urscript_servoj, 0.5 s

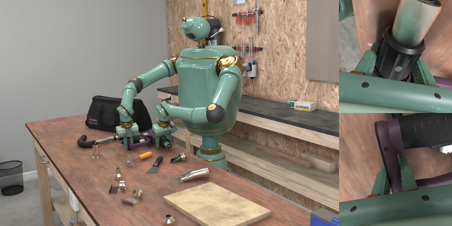R joints 76 7 -98 59 111 -102 10, 499 -82 17, -11 -17 -98, -97 24 7, 18. L joints 52 27 -77 106 92 -93 2, 349 24 22, -10 -31 -95, 99 -15 -6, 54. Torso joints 427. Base. Camera 1421 1696 613, -55 -81 -21, -82 57 -5
servoj([1.3291, 0.1270, -1.7074, 1.0317, 1.9369, -1.7778, 0.1682]) # right
rq_move(214) # right
servoj([0.9158, 0.4685, -1.3364, 1.8469, 1.6056, -1.6154, 0.0417]) # left
rq_move(130) # left
set_torso([0.427])
set_base([0.000, 0.000, 0.0000])

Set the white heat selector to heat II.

servoj([1.3300, 0.1255, -1.7067, 1.0268, 1.9364, -1.7790, 0.1643]) # right
rq_move(254) # right
servoj([0.9153, 0.4688, -1.3356, 1.8448, 1.6065, -1.6146, 0.0383]) # left
rq_move(84) # left
